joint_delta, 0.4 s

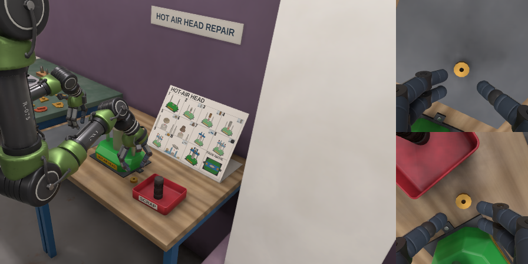R joints -19 -6 110 -29 -75 -133, 464 -143 76, 0 0 -100, -89 46 0, 37, tips 0 -27 145, 12 26 147, -12 27 146. L joints 1 -3 107 -16 -68 -155, 503 260 80, 0 0 -100, 90 43 0, 37, tips 0 28 146, 12 -26 146, -12 -26 146. Torso joints 672. Base. Camera -155 -822 706, 73 50 -46, 60 -79 10

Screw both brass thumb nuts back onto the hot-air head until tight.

R501498486498514507501t500500500i500500500m500500500 L500499484497517505501t500500500i500499500m500499500 B500500500
